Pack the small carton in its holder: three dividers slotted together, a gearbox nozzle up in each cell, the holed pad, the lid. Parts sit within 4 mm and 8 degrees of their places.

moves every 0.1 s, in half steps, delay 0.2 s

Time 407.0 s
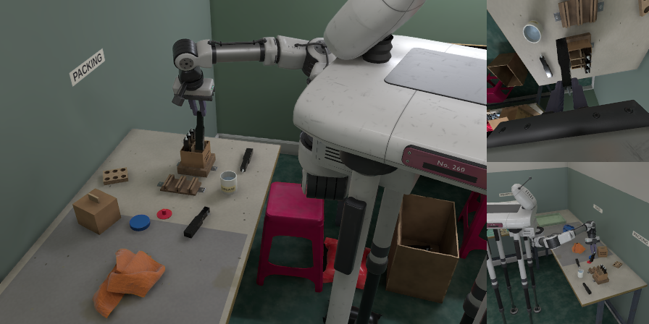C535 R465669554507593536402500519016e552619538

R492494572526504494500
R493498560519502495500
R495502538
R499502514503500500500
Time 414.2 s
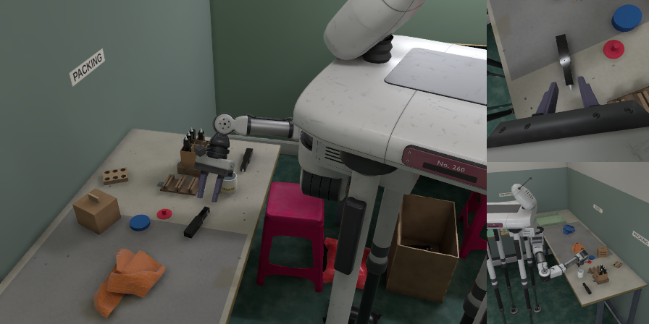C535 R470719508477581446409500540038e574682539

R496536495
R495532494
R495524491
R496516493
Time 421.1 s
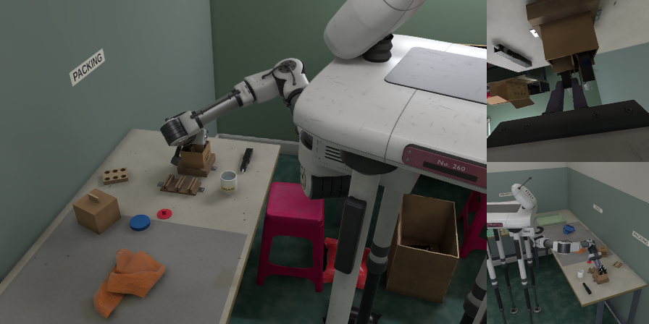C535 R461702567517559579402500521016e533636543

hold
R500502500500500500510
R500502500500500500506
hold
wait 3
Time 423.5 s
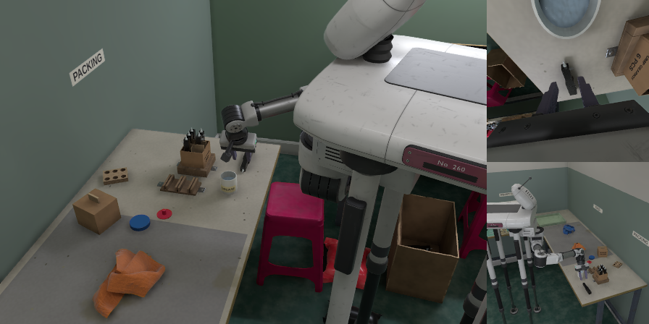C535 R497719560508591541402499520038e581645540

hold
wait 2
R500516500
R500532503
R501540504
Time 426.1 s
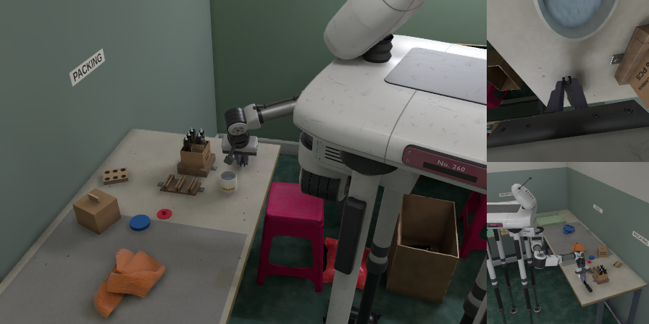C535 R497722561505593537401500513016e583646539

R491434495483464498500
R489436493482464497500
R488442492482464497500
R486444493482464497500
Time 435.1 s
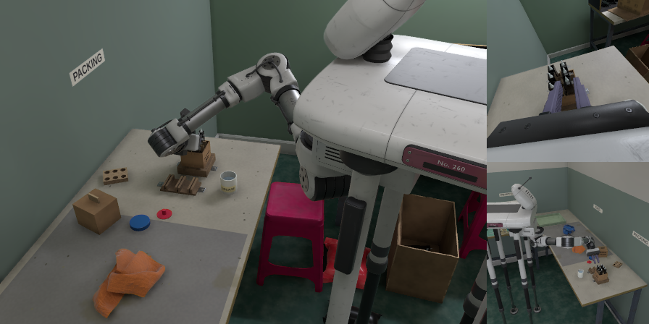C535 R460694556527550582595500469022e522629539

R502478496479534509500e497500500
R501482494481534511500e491486492
R498482491483534511500e491482489
R496482493485534513500e493494495
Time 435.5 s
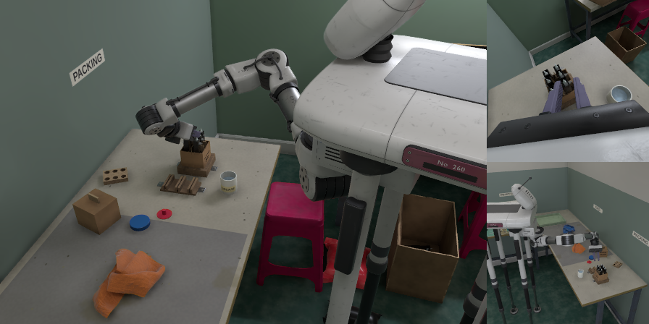C535 R460689555543564564583500445022e520625537

R495484494485534513540e496506501
R493486495486534514540e493500498
R489486493487532513540e492486491
R489488493489534515540e492486491
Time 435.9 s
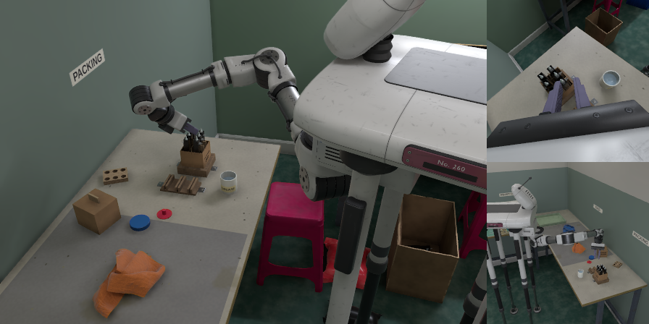C535 R459686554549573547569499428022e519624536

R489490493490534516540
R488492495490536516540
R486492496492536515527
R483494496494536515500
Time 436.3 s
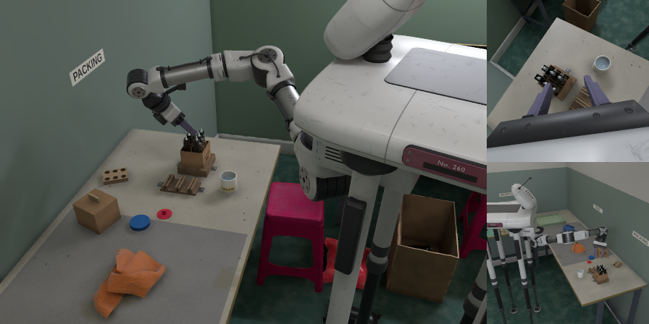C535 R456683552550582528549500413062e517623535

R482496494494534515500
R482498494496536514500
R482498497497536513500e494504499
R480498498499536514500
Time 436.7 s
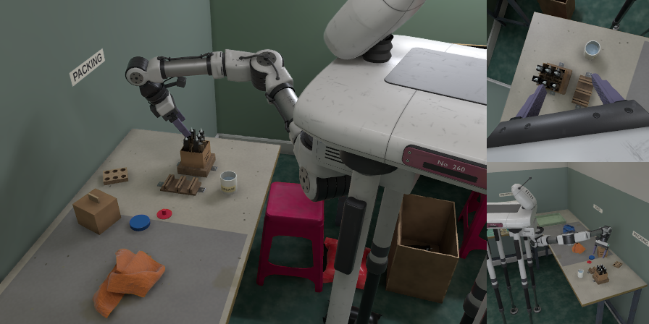C535 R453682551547588511525499403086e516626536

R477500498499536514500
R477502498499538511500
R477504498500538510500
R477506498500538510500
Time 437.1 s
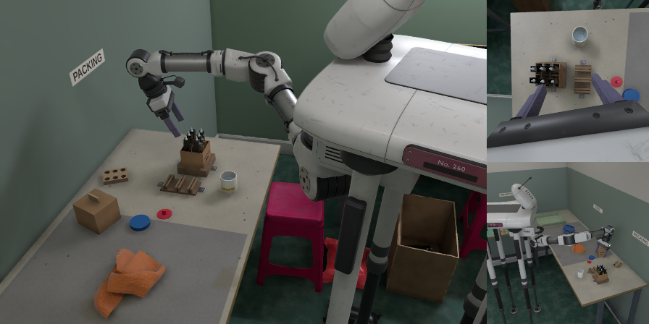C535 R448682551539592497494499400086e515628536

R476506499502538509500e493504498
R474506500504538507500e492502496
R473508499504538507500e493504498
R473510499502538506500e493508498
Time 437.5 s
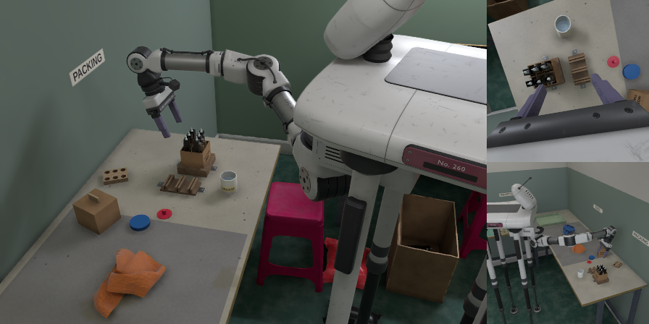C535 R444683550532594489470499405086e514629536

R474510500501540504500
R473512499503540503500
R472512500503538503500
R472514500501538502500
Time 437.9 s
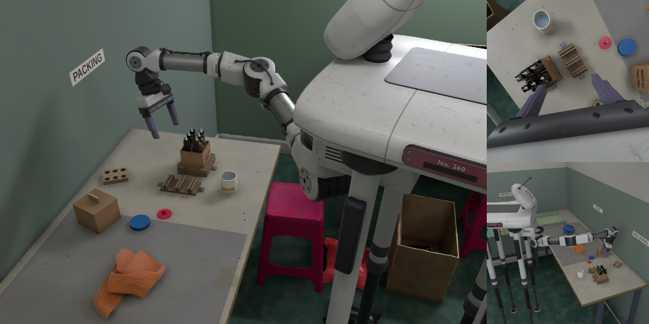C535 R438685550525595483444499417086e511631535

R473514502501540502500
R473516502500540500500e485510494
R472516500500538500500e484508493
R473516499499538498500e482512494
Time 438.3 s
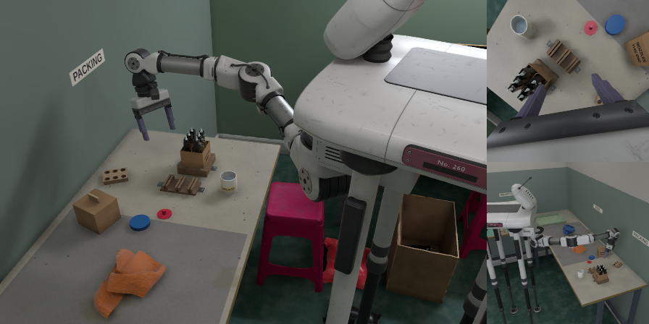C535 R432688550518596478423500436086e508634535

R472518500497540500500e483516496
R472518500497540500500e483516496
R472520500496538498500e484518493
R472518500494538499500
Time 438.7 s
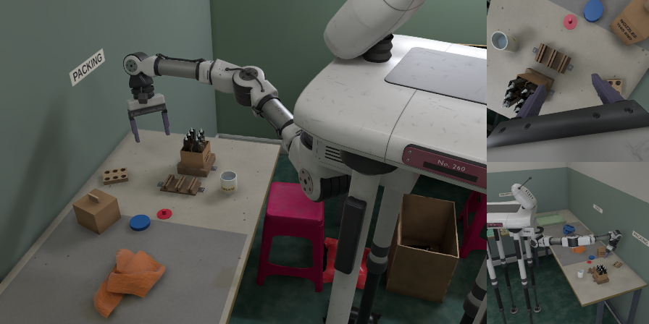C535 R426692550512595472408500461086e504636533

R472520500494538499500
R472520500494538499500
R470520499493538501500
R472520500492538499500
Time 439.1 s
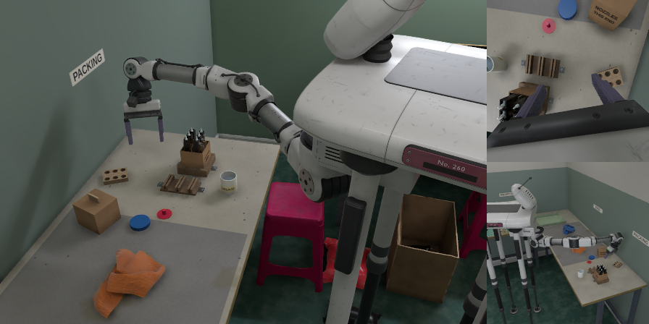C535 R421696550505594466401501488086e501640532

R473520502492540499500
R472520500491540502500
R473520502491538502500
R473518502493538504500
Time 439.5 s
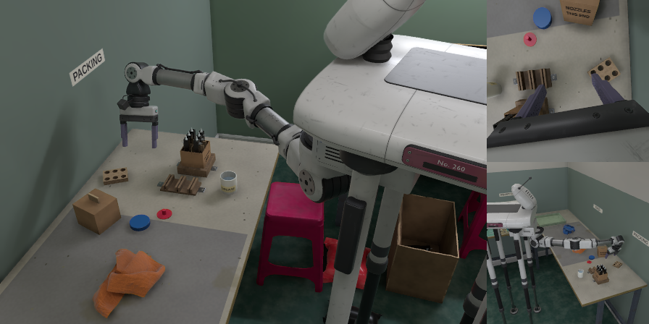C535 R414700550495592461401501516086e498645532

R472520500493538504500
R474520503491538505500
R474520503491538505500
R474520503491538505500
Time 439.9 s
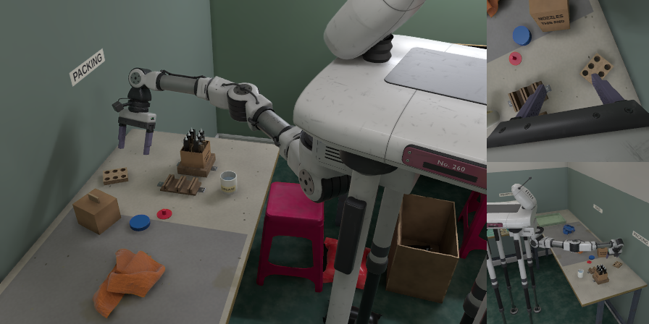C535 R409704550482589459410501543086e500649533

R473518502492538506500e524504514
R474518503492538509500
R477518506494538508500
R475518505494538508500
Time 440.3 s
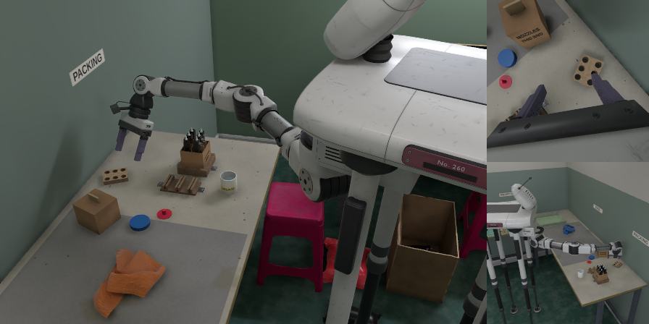C535 R403708551467586461425501566086e504651536

R477518504494538508500
R478518505495538509500
R479516507495536509500
R477520506495536509500e519498507
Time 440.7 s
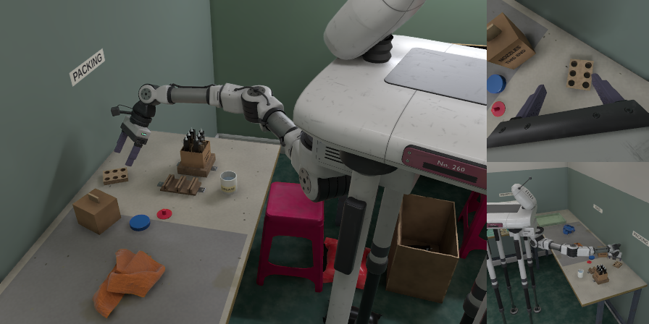C535 R398712551452582468446501584086e510653539

R472528507496534508500
R470534507498526507500
R473536505499516506500
R483524504
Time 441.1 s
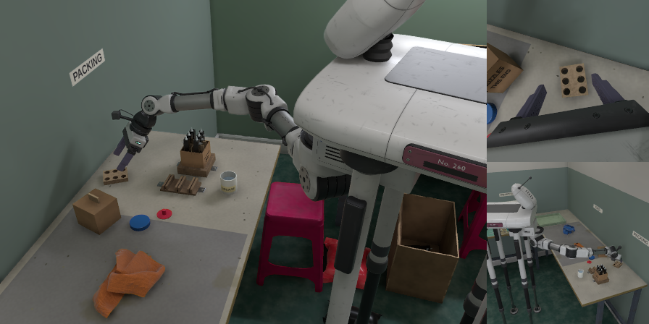C535 R393717553441578479469502595086e514654541

R493508501500502500500
hold
hold
R500514500
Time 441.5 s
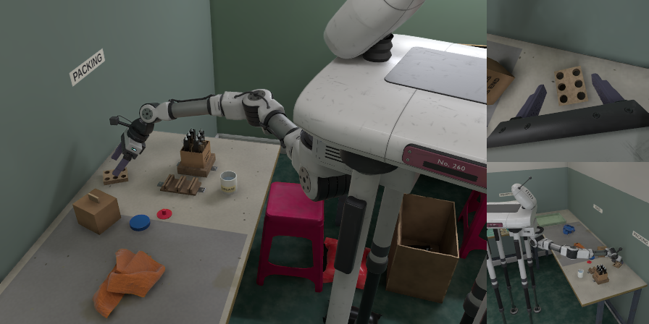C535 R390721553439577482473502596086e512657540

R500526500
R497534500
R494532499
R493528498
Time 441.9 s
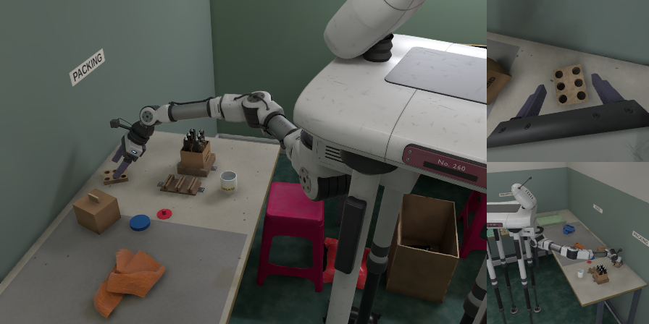C535 R390724553439577482473502596086e511658539

R490520498
R492514496
R493510498
R496504501501502502500
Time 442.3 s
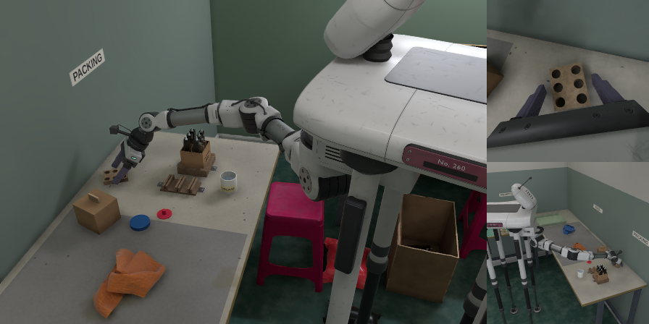C535 R388730552439577482473502596086e509662538

hold
R500500500500500500500
R500500500500500500474
hold
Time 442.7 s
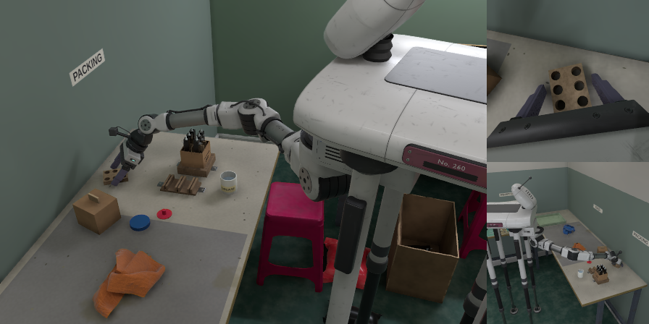C535 R387731552438577483474501597086e508663538

hold
R501500502
hold
hold
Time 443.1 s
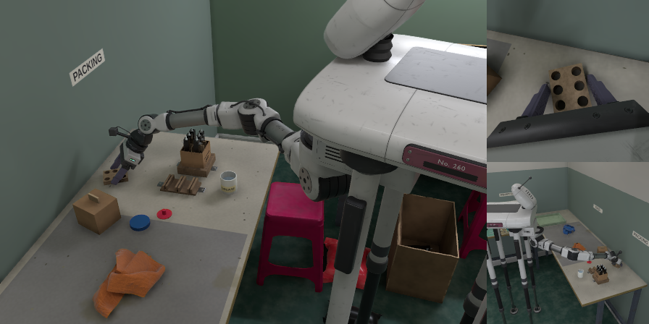C535 R387731552438577483474501597065e508663538

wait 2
R502482499500496500500e498484501
R504464499500490500500
R513446500500482500500
R524440501500474500500
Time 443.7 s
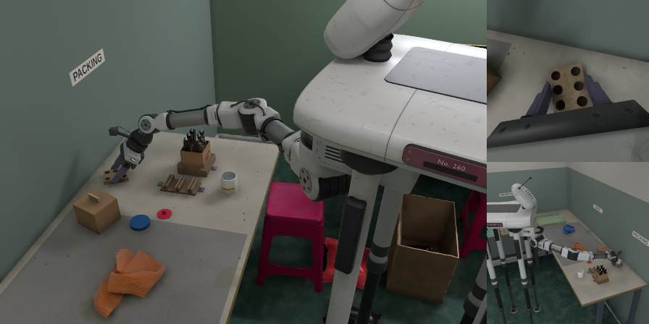C535 R388730552438577482473501596062e508662538

R538434505500468500500
R549434506500464500500
R566436510500464500500
R576440513498464501500
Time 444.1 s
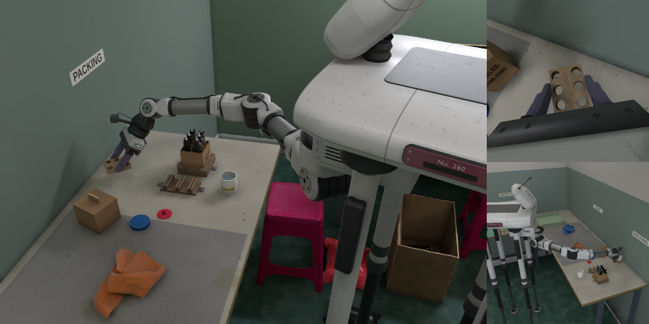C535 R392717553442577472457501590062e511659539

R584442516499464498500e536478512
R589446517499464498500e533472512
R593448519500464500500
R598456520500464500500
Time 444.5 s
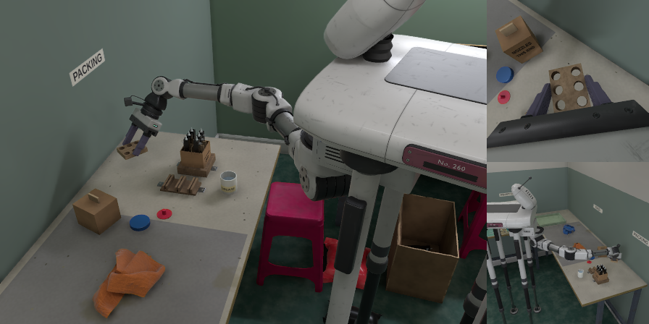C535 R407705556451576458435501576062e518655542

R598458520499464498500
R598466520499464498500
R595472520499464498500e519484505
R592478520499464498500e520486502
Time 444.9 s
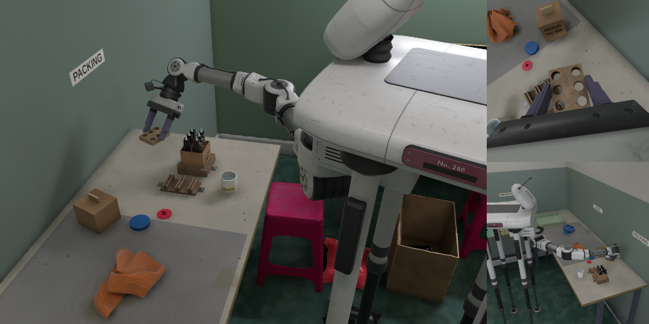C535 R427694560463576447418500557062e526651544

R585486518499464498500e513488500
R579500517499468498500
R564512514500476497500
R549518512502486499500
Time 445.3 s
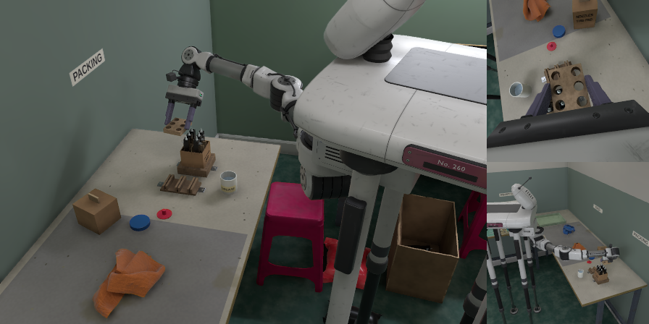C535 R446689564478576439406500535062e531648545

R526514507500494500500
hold
hold
hold
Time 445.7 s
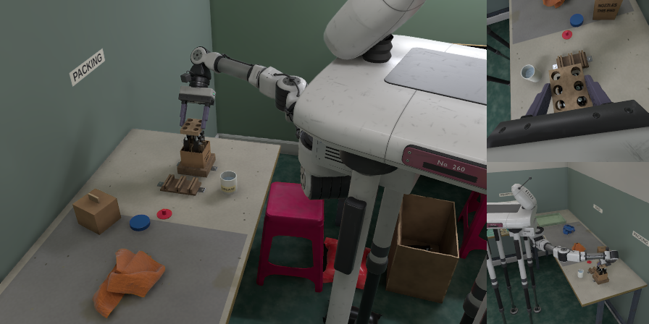C535 R457692567485576437403500523062e535649546

hold
hold
R500504500502498499500
R500508500
R500512500
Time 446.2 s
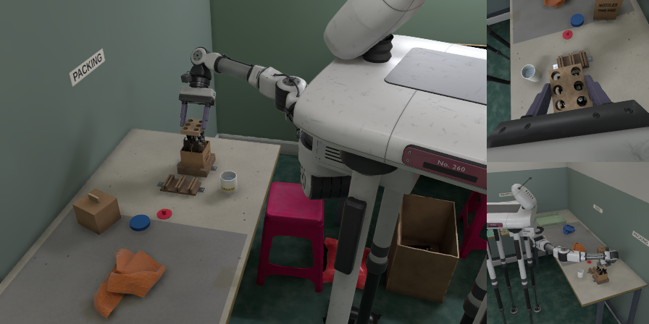C535 R456692567486576436403501523062e534649546

R500516500
R500518500
R500518500
R500516500
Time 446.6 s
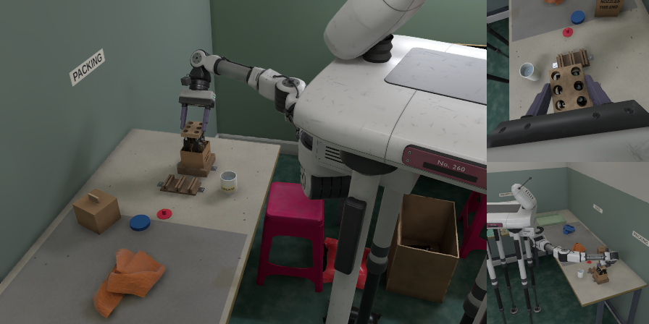C535 R456695567487576437402501522062e534650546

R500514500
hold
hold
R500502500502502499514
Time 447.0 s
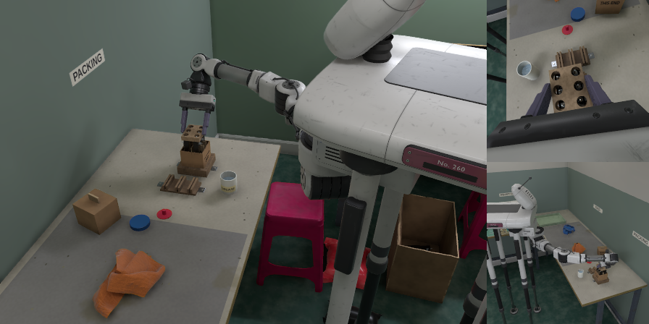C535 R456698567486576437402501522062e534652546

hold
hold
R498502501500500500500
hold
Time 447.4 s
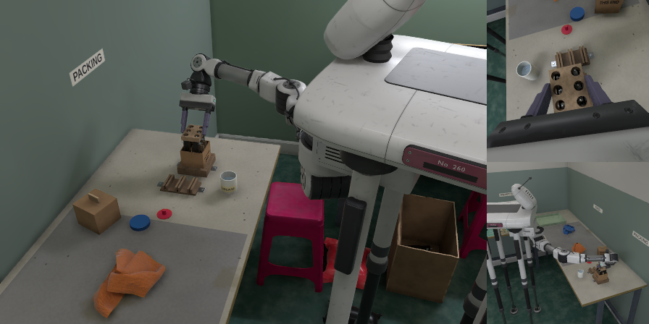C535 R456698567486577437403501523062e535652546

hold
hold
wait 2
R498482501
R497466503503496500500
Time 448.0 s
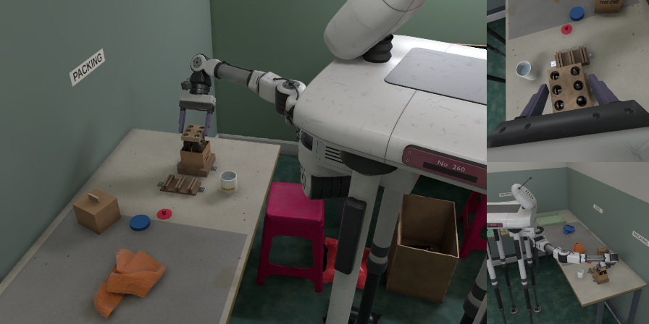C535 R456698567486577437403501523076e534652546

R487464490506490501500
R474474475509484498460
R460486458513476497500e465474490
R450498446517470499500e460476489
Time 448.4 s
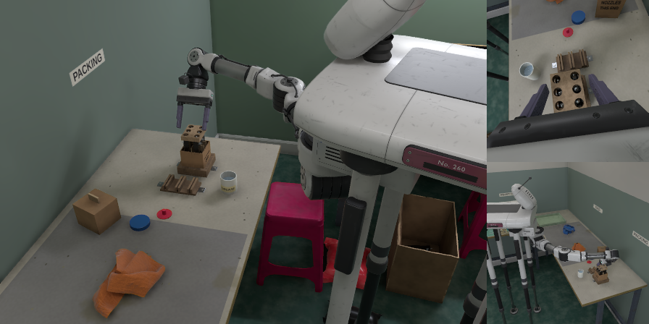C535 R454692566489578439402500518076e533650545

R441506435518466500500e454478486
R436508429518466500500
R429508424518466500500
R426508424518468503500
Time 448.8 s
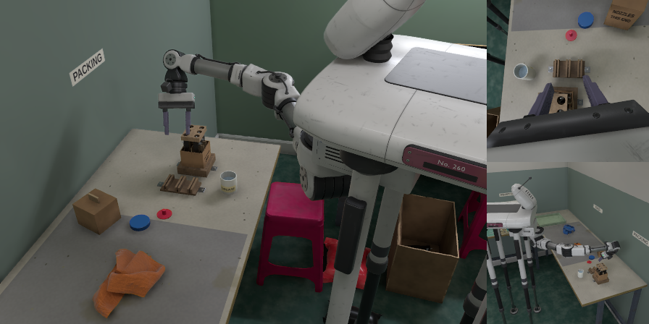C535 R444692554502585448400500496049e524645543

R425510422517468504500e437488471
R426512421517470504500e435486468
R424512420517470504500e430492462
R422510422516470507500e430494459
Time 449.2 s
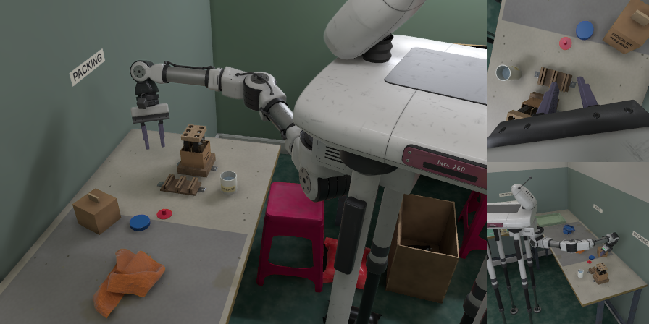C535 R428694538512591461404500473036e511643538

R422512422515470508500e429498455
R423512423516468510500e434494451
R423514423516468510500e435498447
R426512426516466510500e440498443
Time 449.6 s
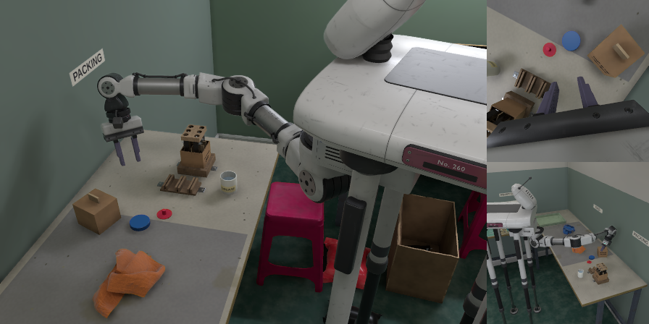C535 R413696521514596474412500452036e496641530

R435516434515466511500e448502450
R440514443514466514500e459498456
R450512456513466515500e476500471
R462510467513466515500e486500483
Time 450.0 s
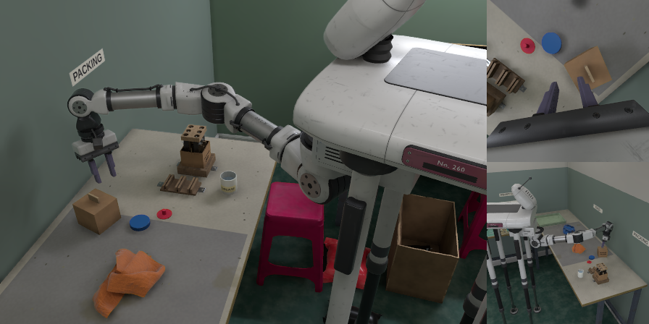C535 R398699506511599489427501432036e483641518

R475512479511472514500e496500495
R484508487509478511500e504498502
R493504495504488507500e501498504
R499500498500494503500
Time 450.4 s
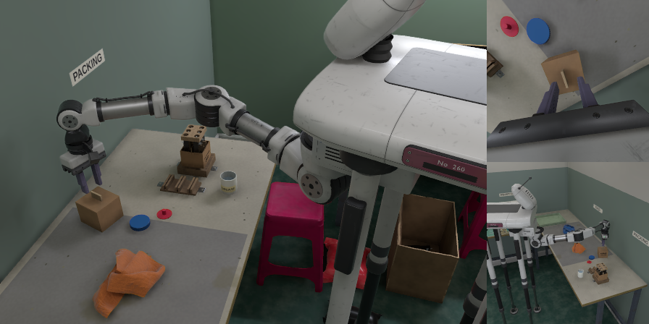C535 R390702500502600499445500416036e479641514

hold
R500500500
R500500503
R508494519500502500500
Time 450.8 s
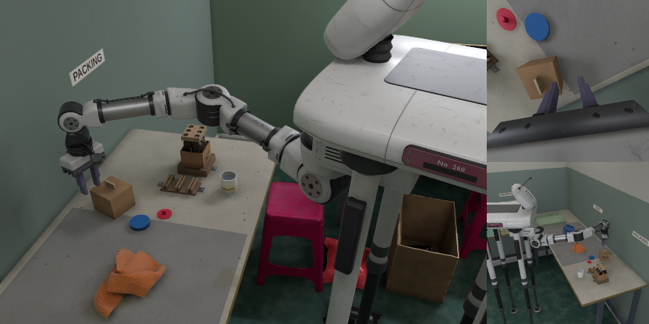C535 R390702499501600499448500415036e480641514

R518488537
R525490552500502500500
R528498555500502500500
R524508550500504500500e527498527
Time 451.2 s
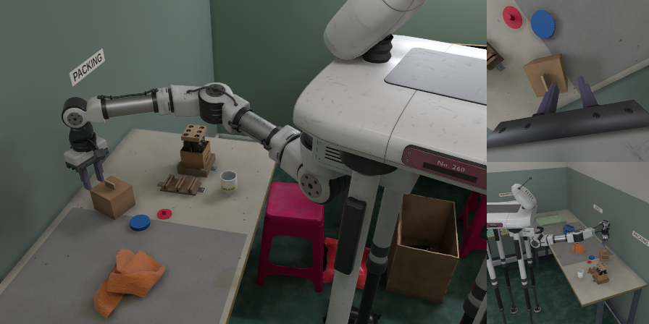C535 R392700504500600499447500415036e482640516

R519512539e518498519
R511508522
hold
hold
